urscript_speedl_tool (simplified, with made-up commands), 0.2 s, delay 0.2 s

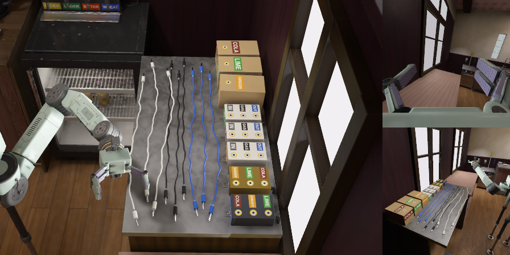R -156 1044 711, 30 -15 -94, -95 -15 -28, 120. Base. Camera 1433, 2 74 67, 100 -3 0

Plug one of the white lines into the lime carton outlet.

speedl(in_tool([-0.244, 0.142, -0.132, -0.72, -0.97, 2.07]), a=5)
rq_move(0)
set_base([0.000, 0.000, 0.00])
